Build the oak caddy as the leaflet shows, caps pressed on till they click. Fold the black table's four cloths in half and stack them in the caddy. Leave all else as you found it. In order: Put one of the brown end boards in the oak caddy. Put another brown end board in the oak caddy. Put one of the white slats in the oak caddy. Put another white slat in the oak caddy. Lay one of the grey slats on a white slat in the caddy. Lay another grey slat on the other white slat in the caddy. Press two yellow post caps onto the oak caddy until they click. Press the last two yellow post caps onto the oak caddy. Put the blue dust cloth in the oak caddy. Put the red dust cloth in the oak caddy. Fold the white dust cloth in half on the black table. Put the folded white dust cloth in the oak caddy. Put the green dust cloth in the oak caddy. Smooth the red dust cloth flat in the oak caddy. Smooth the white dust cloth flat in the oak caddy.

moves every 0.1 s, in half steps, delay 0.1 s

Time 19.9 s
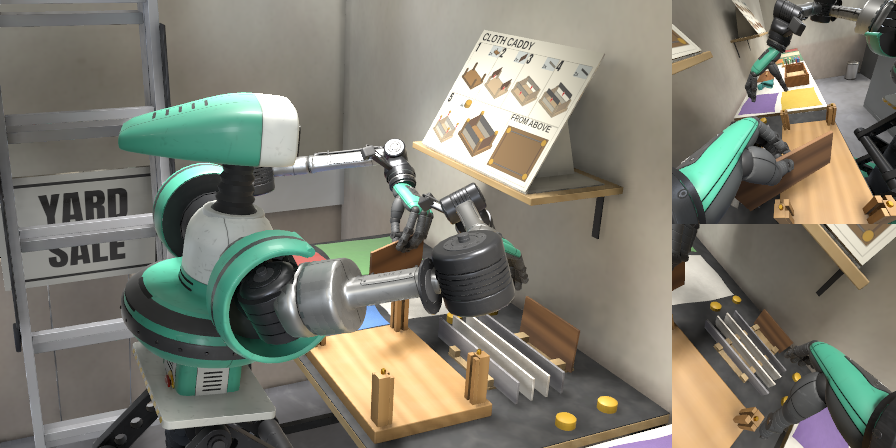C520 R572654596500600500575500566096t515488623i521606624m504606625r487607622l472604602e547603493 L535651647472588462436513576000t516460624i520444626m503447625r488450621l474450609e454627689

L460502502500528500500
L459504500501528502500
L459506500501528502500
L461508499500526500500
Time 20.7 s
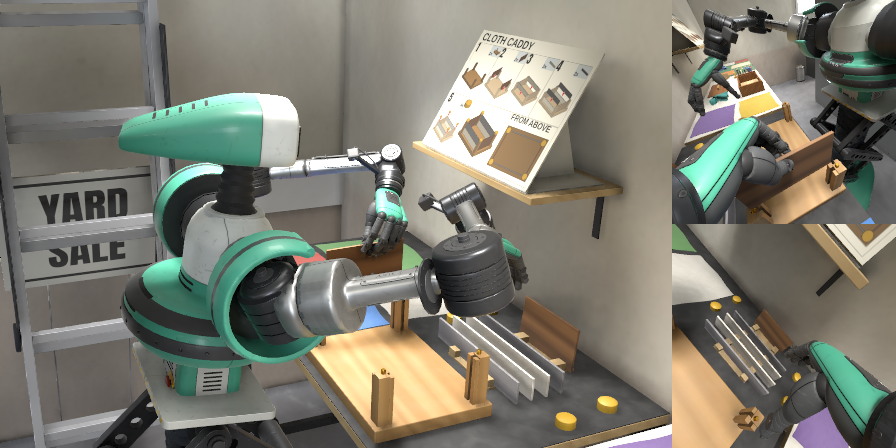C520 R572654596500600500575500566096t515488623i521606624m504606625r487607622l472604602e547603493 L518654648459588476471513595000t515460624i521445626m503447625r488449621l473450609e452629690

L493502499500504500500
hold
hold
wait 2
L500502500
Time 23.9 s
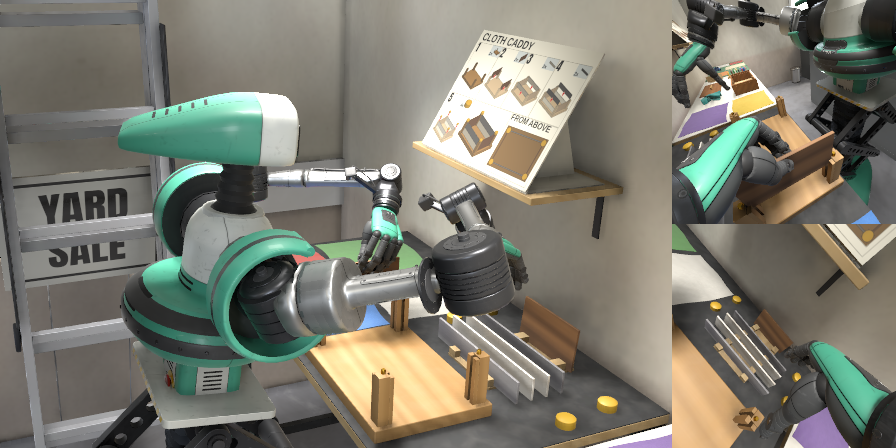C520 R572654596500600500575500566096t515488623i521606624m504606625r487607622l472604602e547603493 L516665648458587475474515595000t515460624i521445626m505446625r488449622l473450609e451631690

L499510498
L500510500
L498510501
L498510501
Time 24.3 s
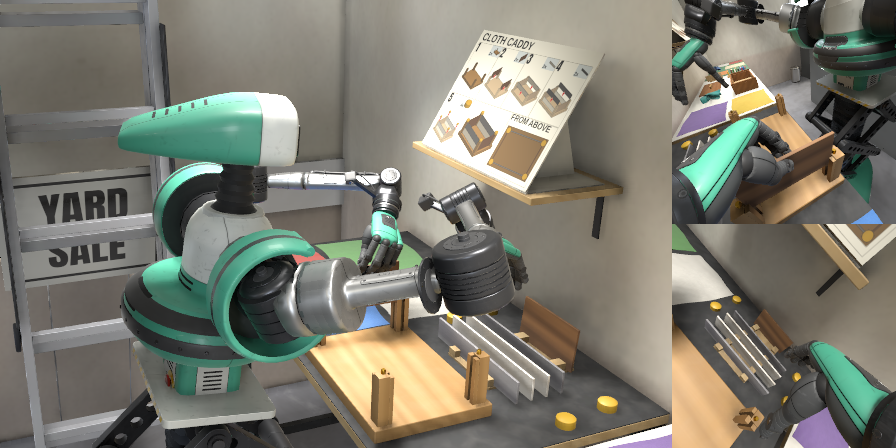C520 R572654596500600500575500566096t515488623i521606624m504606625r487607622l472604602e547603493 L516667648459588475474515595000t515460624i521445626m505447625r488449621l474451609e451632690

L500510500
L500510500
L500510500
L500510500
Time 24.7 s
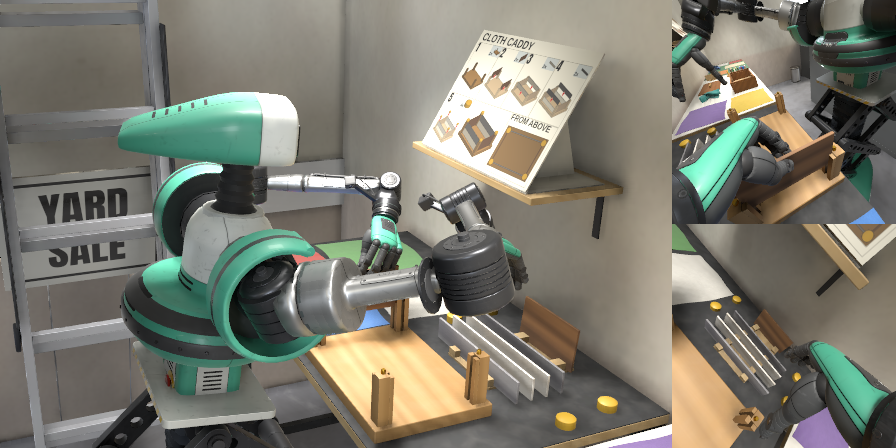C520 R572654596500600500575500566096t515488623i521606624m504606625r487607622l472604602e547603493 L516670648458587475474515595000t515460624i521445626m505447625r488449621l474451609e451633690

L499510498
L499510498
L500510500
L500510500
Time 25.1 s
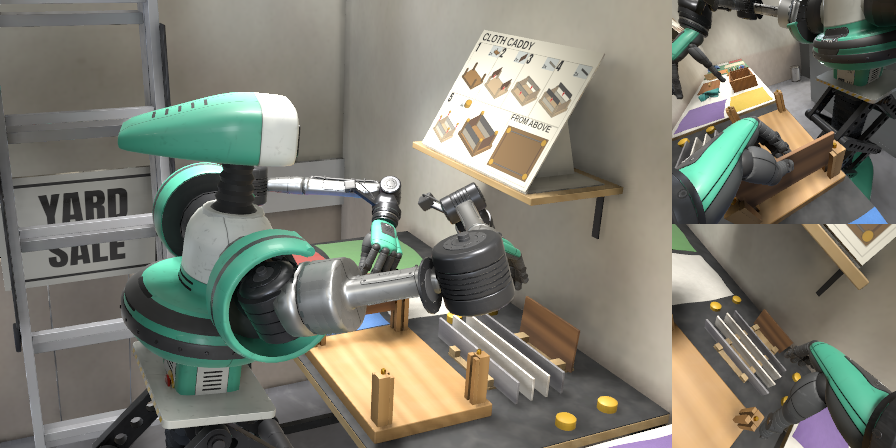C520 R572654596500600500575500566096t515488623i521606624m504606625r487607622l472604602e547603493 L516672648459588475474515595000t515460624i521445626m505447625r488449621l474451609e451633690

L500510500
L498510501
L498510501
L500510500
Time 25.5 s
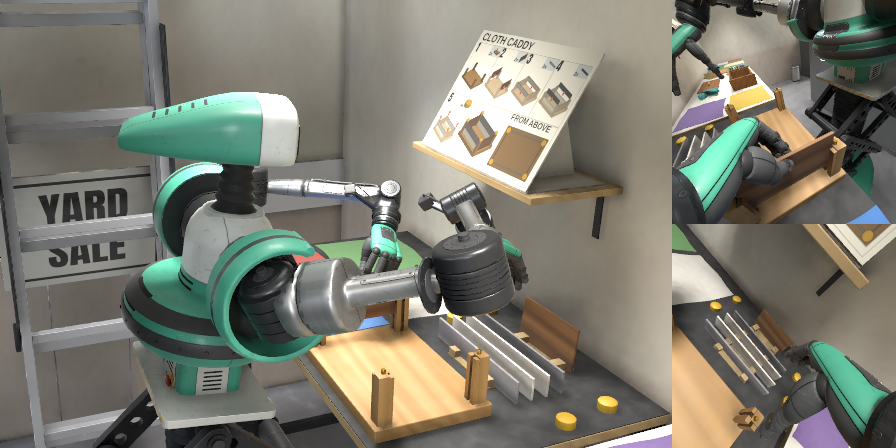C520 R572654596500600500575500566096t515488623i521606624m504606625r487607622l472604602e547603493 L516675648458588475474515595000t515460624i521445626m505447625r488449621l474451609e451634689

L500512500
L499512498
L499510498
L500510500501500497500m499507497l502501500
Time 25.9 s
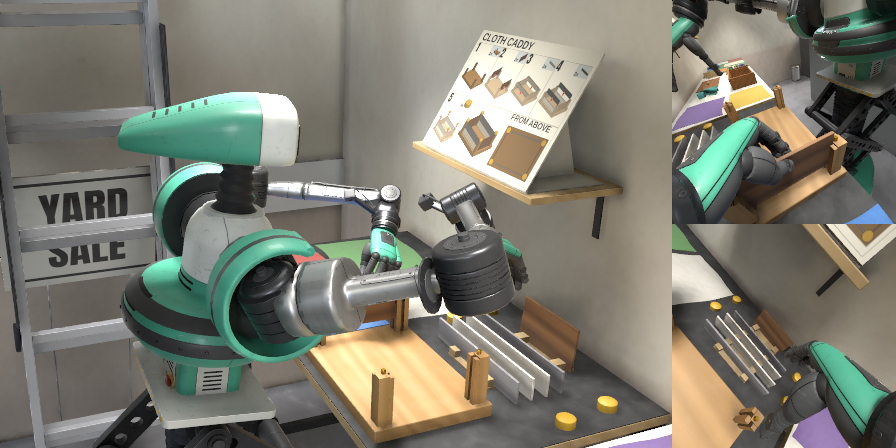C520 R572654596500600500575500566096t515488623i521606624m504606625r487607622l472604602e547603493 L516677648458587475474515595000t515460624i521445626m505447625r488449621l474451609e451635689

L500510500
L498510501500500500500
L498510501
L500510500
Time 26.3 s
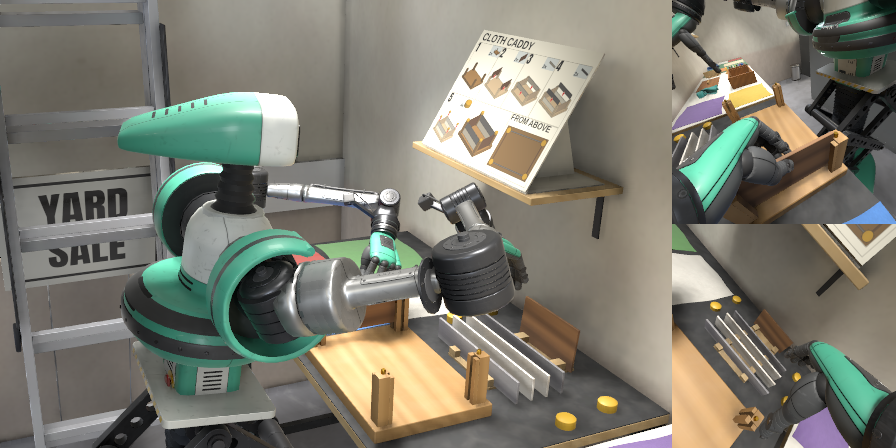C520 R572654596500600500575500566096t515488623i521606624m504606625r487607622l472604602e547603493 L516680648459588475474515595000t515460624i521445626m503447625r488449621l475451609e451636689

L500510500
L500510500m501507497l499501499
L500510500
L500510500
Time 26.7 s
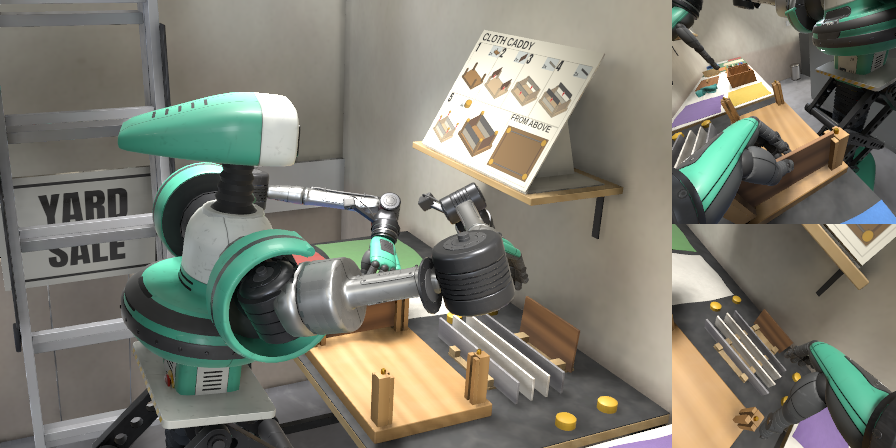C520 R572654596500600500575500566096t515488623i521606624m504606625r487607622l472604602e547603493 L516682648459588475474515595000t515460624i521445626m504447625r488449621l474451609e451637689

L500510500
L498510501
L498510501
L500510500
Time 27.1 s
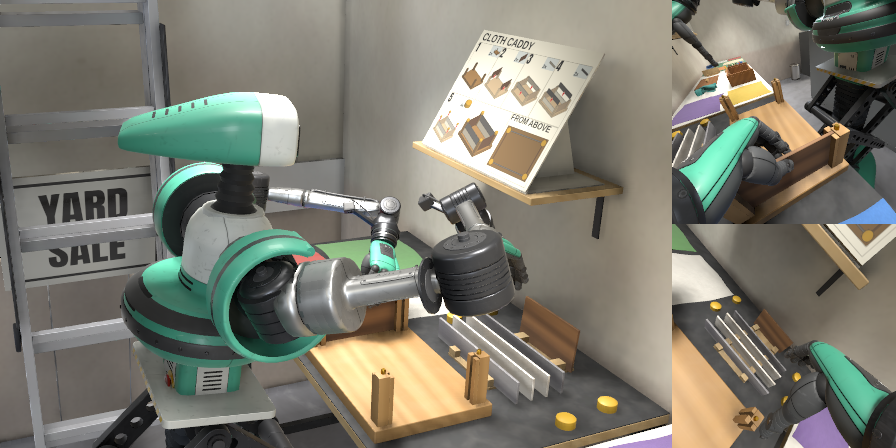C520 R572654596500600500575500566096t515488623i521606624m504606625r487607622l472604602e547603493 L516684648459588475474515595000t515460624i521445626m504447625r488449621l473451608e451638689

L500498500
hold
L500500500
hold
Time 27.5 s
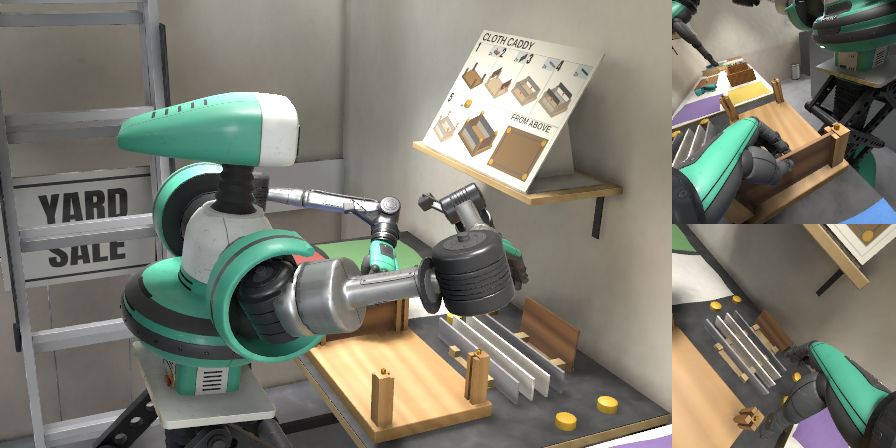C520 R572654596500600500575500566096t515488623i521606624m504606625r487607622l472604602e547603493 L516684648459588475474515595000t515460624i521445626m504447625r488449621l474451608e451638689

Li498528485
hold
Rt500502501i500498501m500497500r500497500l500498501 Lt498473488i499521490m501505498r501504498
Rt500508501i500492501m500492500r500492500l500494503 Lt499490497i500507497m500502499r500501499
Rt500511501i500489501m500488500r500488500l500492504 Lt500501500i501499500m500499500r500499500l500499500
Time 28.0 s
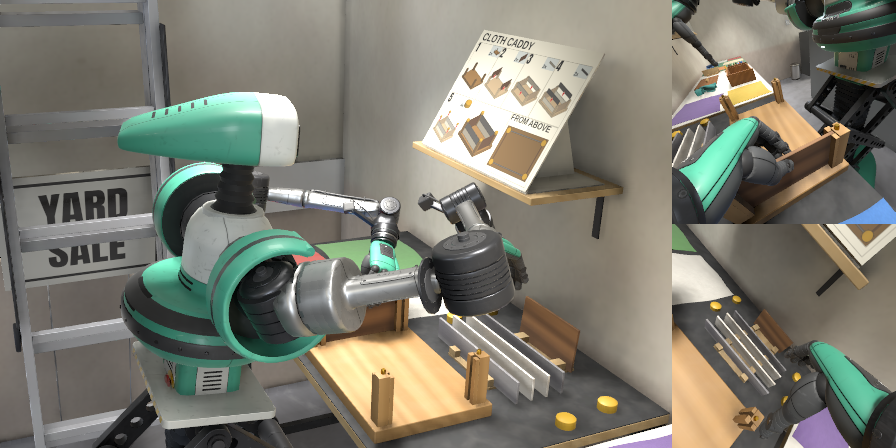C520 R572654596500600500575500566096t515488623i521605624m504606625r487606622l472604603e547603493 L516684648459588475474515595000t515460624i520445626m504447625r488449621l474451608e451638689

Rt500512500i500487500m500488500r500488500 Li501498500r500499500l500498500
Rt500512500i500489500m500488500r500488500l500495502 Lt500501500i500498500m500498500r500498500
Rt500512500i500489500m500488500r500488500l501493503 Lt500502500i500498500m500497500r500497500l500497500
Rt500514500i500488500m500488500r500488500l501489503 Lt500505500i500495500m500493500r500493500l500494500
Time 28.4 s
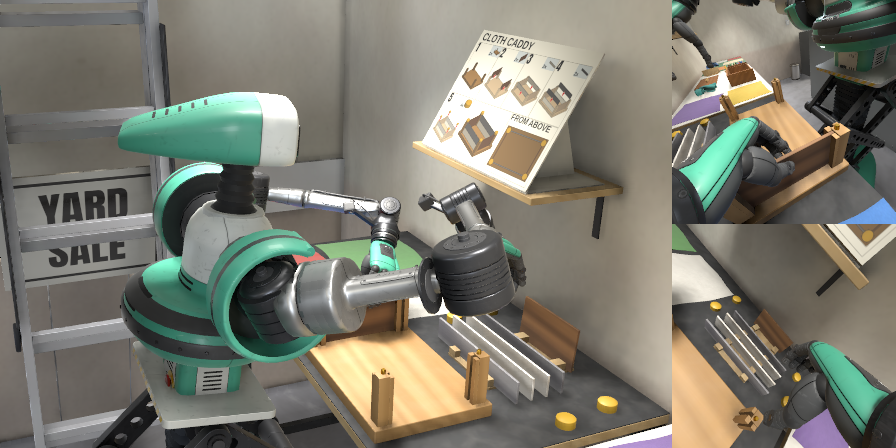C520 R572654596500600500575500566073t515503624i521590625m504591625r488591622l472596607e547603493 L516684648459588475474515595004t516463625i521442626m504445626r488448622l474449608e451638689

Rt500513500i500489500m500488500r500488500l500485502 Lt500511500i500491500m500489500r500489500l498485501
Rt500511500i500488500m500488500r500488500l500487500 Lt500512500i500490500m500488500r500485500l498484501
Rt500509500i500488500m500488500r500488500l500490499 Lt500508500m500492500r500490500l499487501
Rt500509500i500495500m500495500r500495500l500490500 Lr500494500l500492500
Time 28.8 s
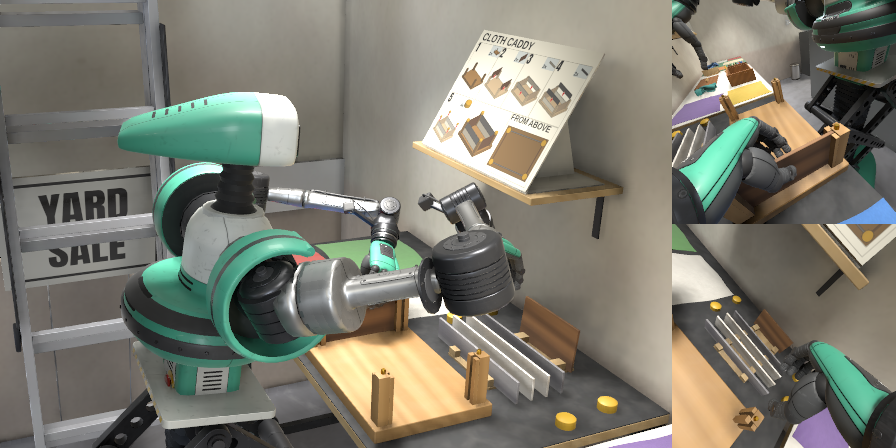C520 R572654596500600500575500566043t515518624i521576626m504576625r488576622l472579609e547603493 L516684648459588475474515595023t515472625i521434626m504434625r487436621l472436609e451638689

Rt500502500i500495500m500495500r500495500l500494500
Rt500503500m500497500l500495500
Rm500499500
Rt501511498i500494499m500497499
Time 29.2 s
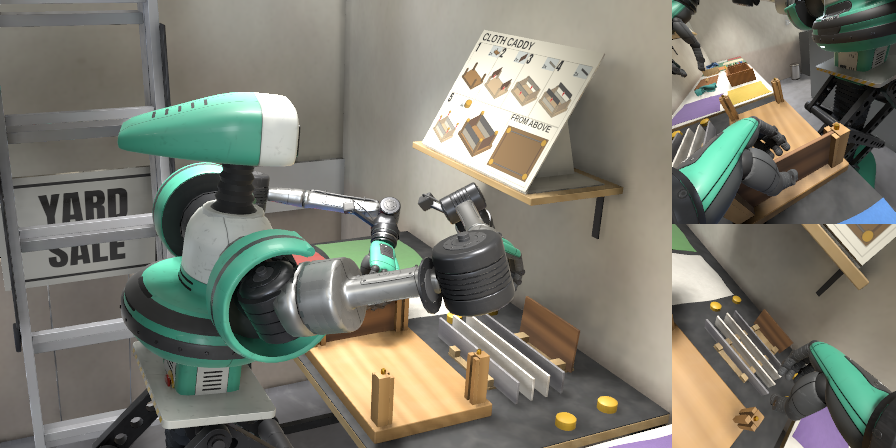C520 R572654596500600500575500566028t515524624i521568626m504568625r488568622l473570609e547603493 L516684648459588475474515595030t515475625i521430626m504431625r487431621l472428609e451638689

Rt500501500i500499500m500499500
Rt500507498i500496499m500497499
Rt499497501i500502500m500500501
R500500500i500502500 L500498500
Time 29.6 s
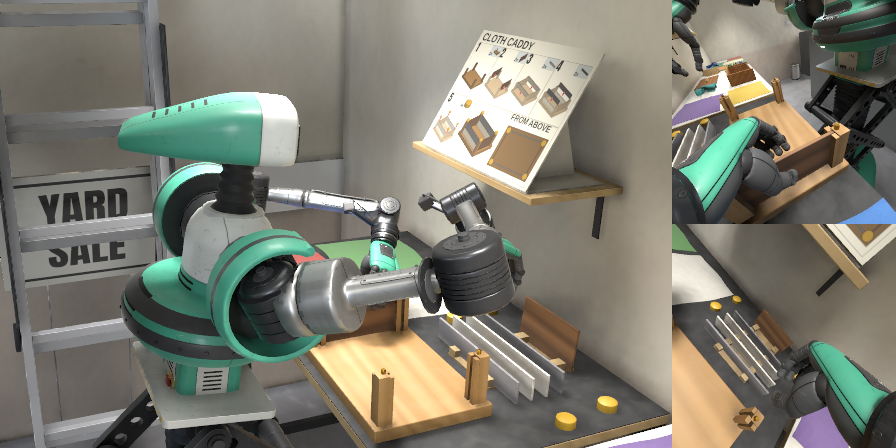C520 R572654596500600500575500566018t515531623i521564625m504565625r488567622l472569609e547603493 L516684648459588475474515595030t515475625i521430626m504431625r487431621l472428609e451638689

R505502504m500501500 L500488500
R509506509503502501500 L500476500
R515510515506502503500 L499462503502496499500
R520512519509504504500 L498454505503492498500
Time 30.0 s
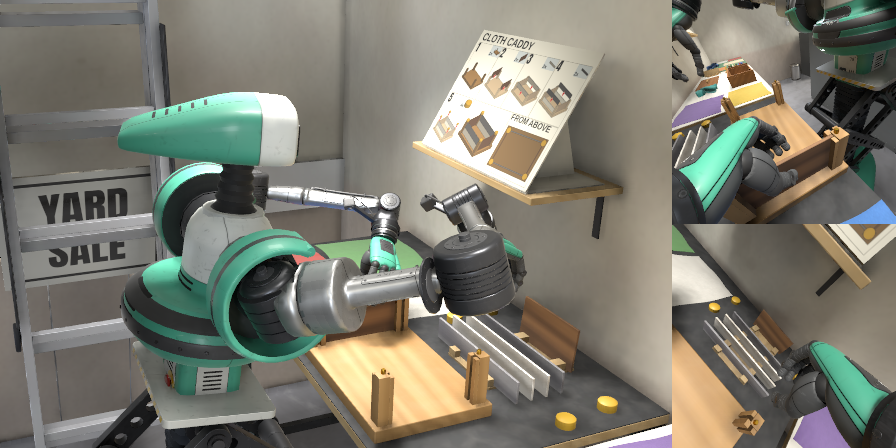C520 R574655597500600502576499565023t515528624i521566625m504566625r488567622l472569609e547603494 L516681648459588475473514595030t515475625i521430626m504431625r487431621l472428609e451637689

R523514524509504504500 L498456513506484499500
R526518527509504504500 L496466518508476498500
R527518528511504503500 L497476520508472498500
R526518527511504503500 L497482520510472497500
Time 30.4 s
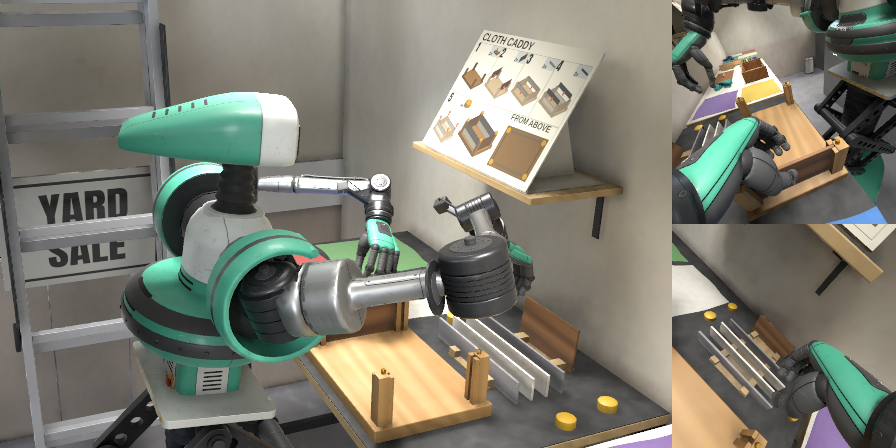C520 R579659603496600508578498563023t515528624i521566625m504566625r488567622l472569609e549606498 L516673651464590474460510591030t515475625i521430626m504430625r487431621l472428609e445634690

R528516526511504503500 L497484520510472497500
R526516527511506503500 L497484520510472497500
R526518527511506503500 L496486521511472499500
R526518527509504504500 L496488521511472499500
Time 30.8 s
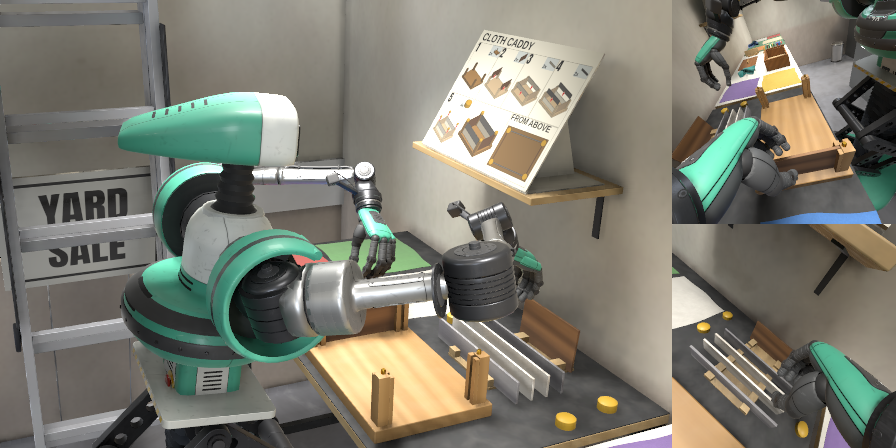C520 R585663609493598516580495560023t515528624i521566625m504566625r488567622l472569609e551610502 L516669656472592474442505581030t515475625i521430626m504430625r487431621l472428609e436631691

R526518527509504504500 L497488520510472497500
R528516526512504505500 L497488520510472497500
R526518527512504505500 L497490520510472497500
R526518527511504503500 L497490520510472497500
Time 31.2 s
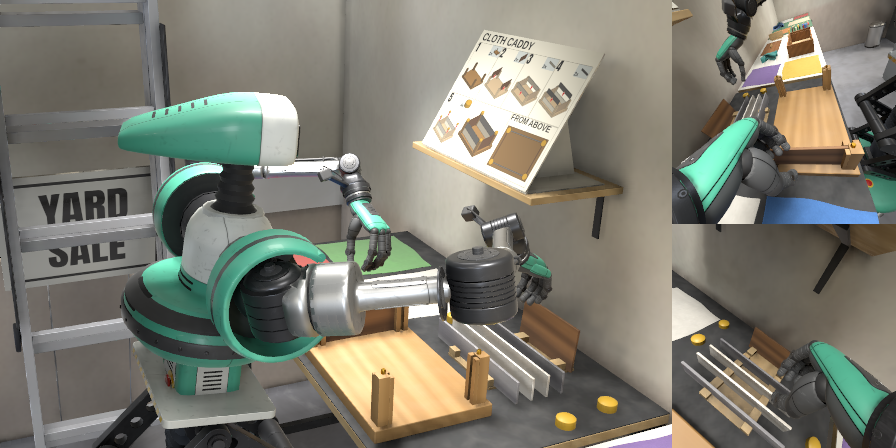C520 R591667615490597524582494557023t515528624i521566625m504566625r488567622l472569609e553614507 L515667660478595476426500567030t515475625i521430626m504430625r487431621l472428609e428628691

R526516527511506503500 L497488520510472497500
R528516526509506504500 L497488520510472497500
R528516526509504504500e503512526 L496488518510472497500
R528518526508504502500 L496488518510472497500
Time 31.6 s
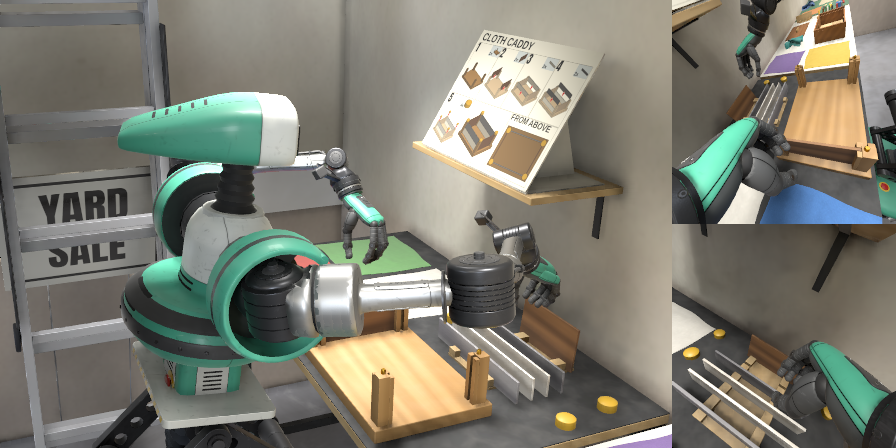C520 R597670622488594531584493554023t515528624i521566625m504566625r488567622l472569609e554618512 L515665665485597479413498549030t515475625i521430626m504430625r487431621l472428609e420626689

R528516526508504502500 L497488520510472497500
R527514528508502502500 L497488520510472497500
R529514527505502502500 L496490518511472499500
R528514526505502502500 L498490517511472499500
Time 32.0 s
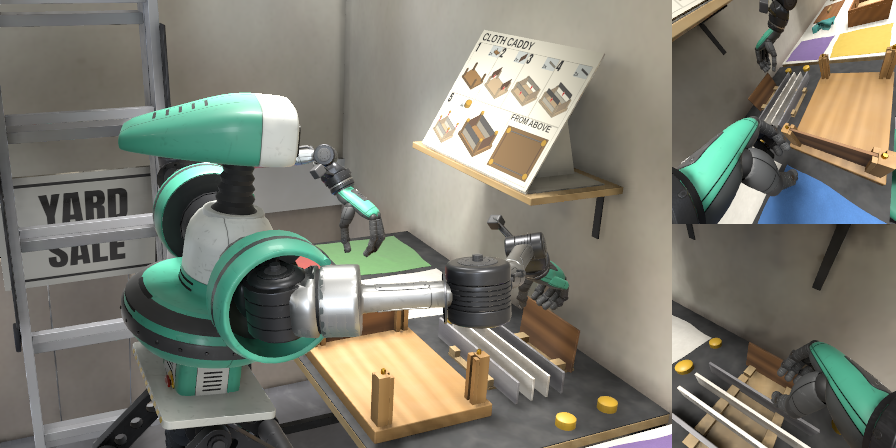C520 R603674628486592537585492552023t515528624i521566625m504566625r488567622l472569609e554621519 L515663669491598484404496529030t515475625i521430626m504430625r487431621l472428609e414625688

R530514525505502502500 L497488520510472497500
R531514526505502502500 L497488520510472497500
R530512529504502503500 L498490517510472497500
R529512527504502503500 L498490517511472499500
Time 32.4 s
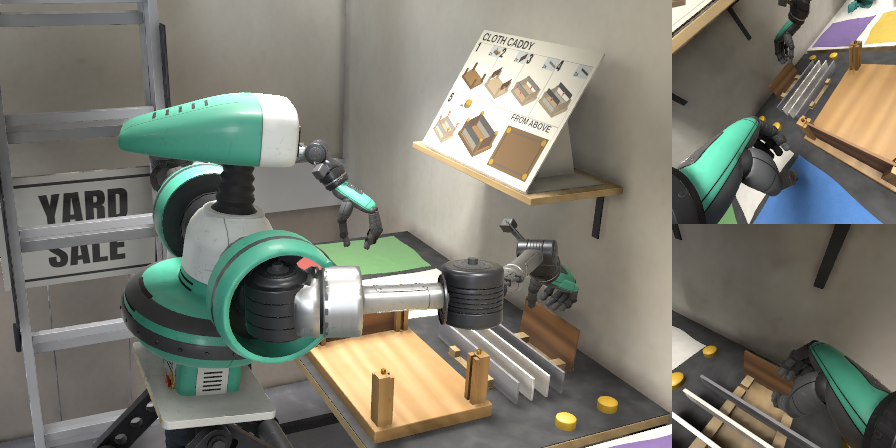C520 R609677634485590540586492550023t515528624i521566625m504566625r488567622l472569609e553626527 L514660674496599490400497507030t515475625i521430626m504430625r487431621l472428609e410624686

R531512526505502502500 L497488520511472499500
R531512526505504502500 L498488517510474497500
R526512522 L497492515510478497500
R520508519503502501500 L498494513508480498500
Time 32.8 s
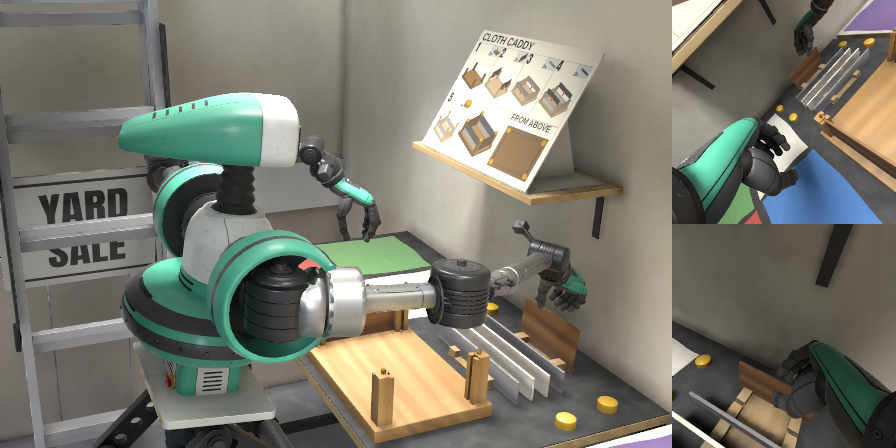C520 R616680640483589543587493549023t515528624i521566625m504566625r488567622l472569609e550631539 L514658678499600497401499487030t515475625i521430626m504430625r487431621l472428609e407623685

R514504513 L498494508504486500500
R509504509 L498496505503492501500
L501498502502496499500
hold
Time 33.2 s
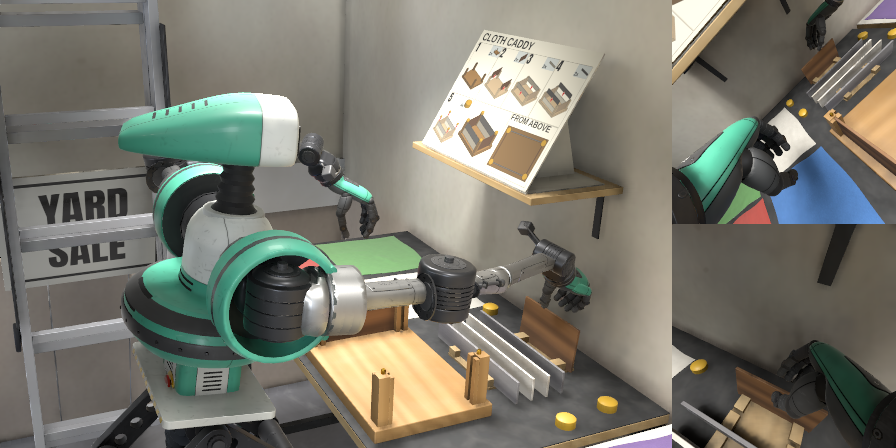C520 R619681643483588544587492548023t515528624i521566625m504566625r488567622l472569609e546634549 L514657680500600500403500477030t515475625i521430626m504430625r487431621l472428609e407623685

hold
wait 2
R500500500
R500504500
R500506500
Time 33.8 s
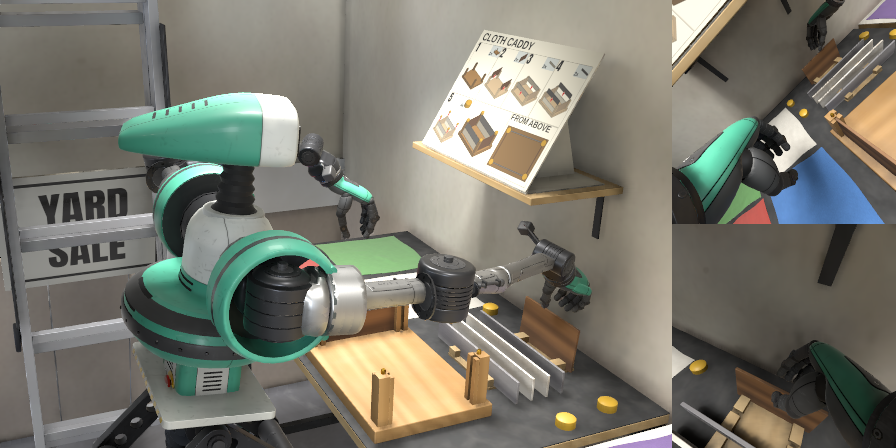C520 R619681643484588544587492548023t515528624i521566625m504566625r488567622l472569609e546634550 L514657680500600500403500477030t515475625i521430626m504430625r487431621l472428609e407623685

R500508500
R498510501
R498512501502500499500
R501512502
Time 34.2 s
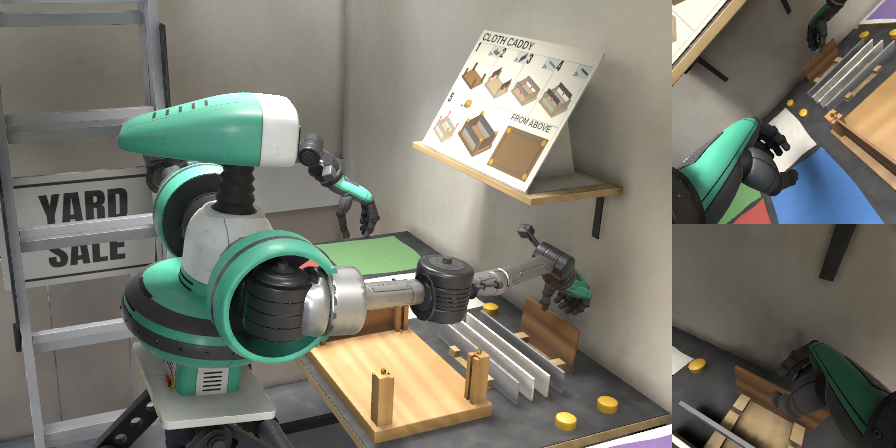C520 R619683643484588544587492548023t515528624i521566625m504566625r488567622l472569609e545635550 L514657680500600500403500477030t515475625i521430626m504430625r487431621l472428609e407623685

R500512500
R498510501
R502510499
R501510502
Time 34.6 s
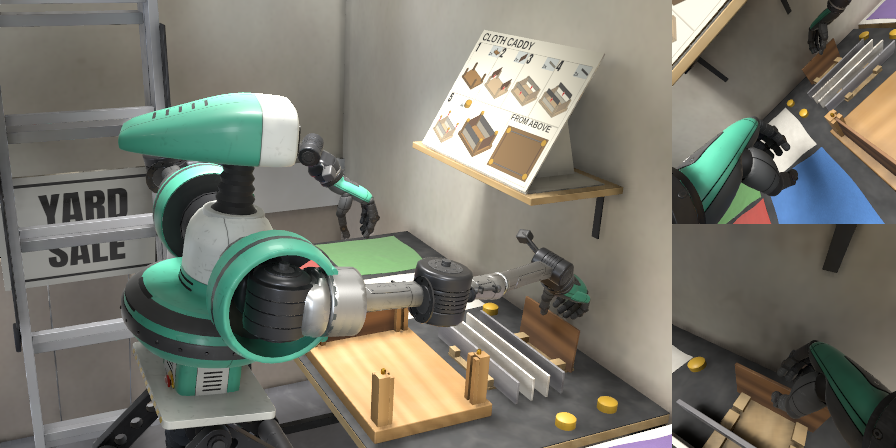C520 R619686643484588545587491548023t515528624i521566625m504566625r488567622l472569609e545636551 L514657680500600500403500477030t515475625i521430626m504430625r487431621l472428609e407623685

R501510502
R500510500e490504515
R498512501e491504512
R500510500e488504511
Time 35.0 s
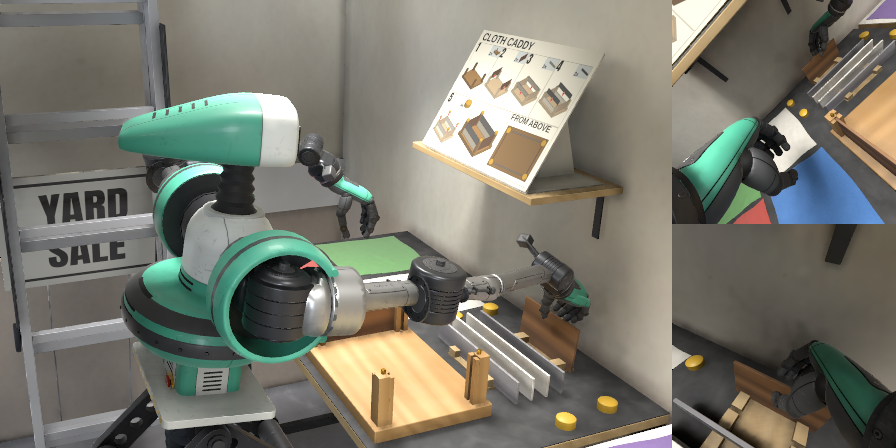C520 R619688643484588545587492548023t515528624i521566625m504566625r488567622l472569609e542637555 L514657680500600500403500477030t515475625i521430626m504430625r487431621l472428609e407623685

R500510500502502499500e490504515
R500510500e490502515 Le501504502
R499510498e491502512
R498508501
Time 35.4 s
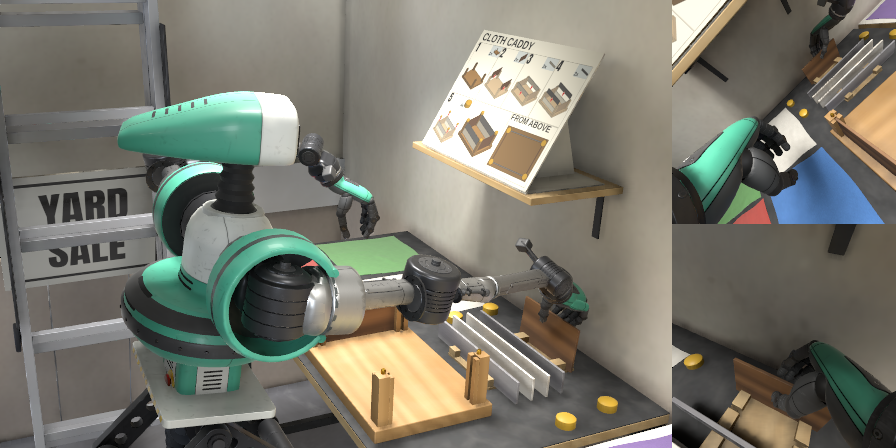C520 R619691643485588546588491547023t515528624i521566625m504566625r488567622l472569609e540638558 L514657680500600500403500477030t515475625i521430626m504430625r487431621l472428609e407623685

R498504501
hold
hold
hold
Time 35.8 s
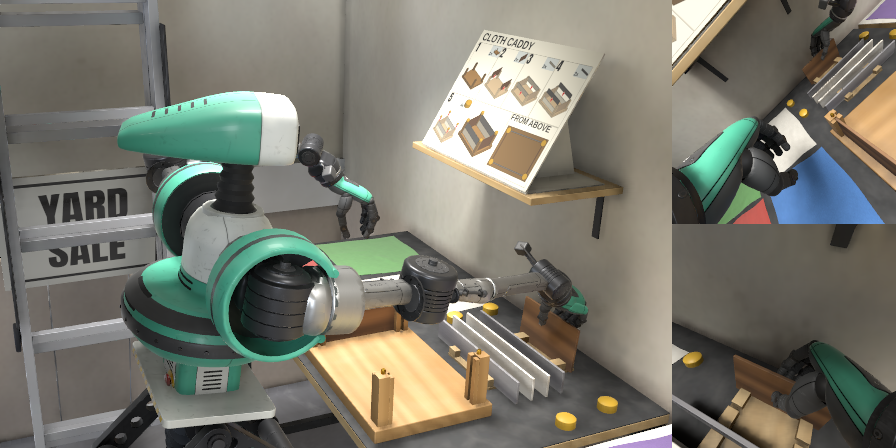C520 R619692644485588546588491547023t515528624i521566625m504566625r488567622l472569609e539639558 L514657680500600500403500477030t515475625i521430626m504430625r487431621l472428609e407623685

hold
Rt500503500i500499500m500499500r500497500l500498500
Rt500506500i500496500m500496500r500495500l500495500
Rr500495500
Rt500505500i500496500m500496500r500495500l500495500
Rt500505500i500496500m500496500r500495500l500495500
Ri500496500m500496500r500495500l500495500
